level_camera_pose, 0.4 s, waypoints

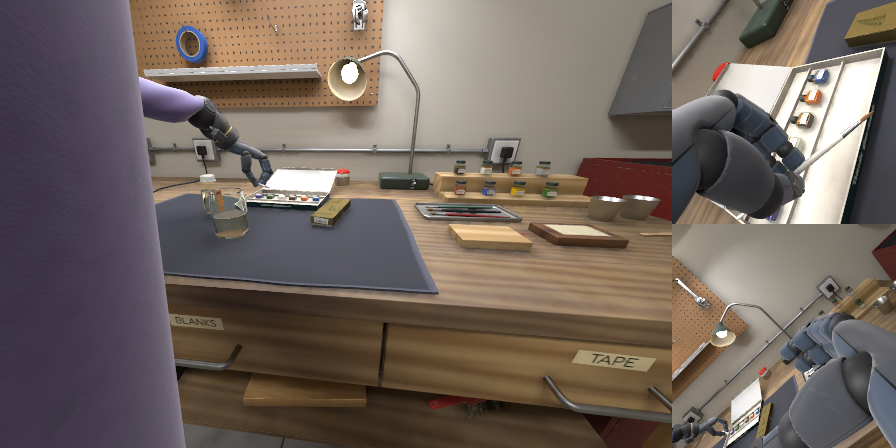R 298 -132 -5, -81 8 58, 58 3 81, 83, tips 17 -11 104, 26 92 107, 7 92 107. L -219 126 641, 4 100 2, -77 4 -63, 0, tips 17 -33 105, 26 -48 106, 7 -48 106. Head 52 21. Camera 198, 0 37 93, 100 0 0
R575467249419508558558503581083t500500500i500500500m500500500 L445531410504600502423504437000t500500500i500500500m500500500 E500500

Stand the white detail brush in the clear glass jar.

L445515397497592539410515458001t501489496i500509495m500506498 E501500
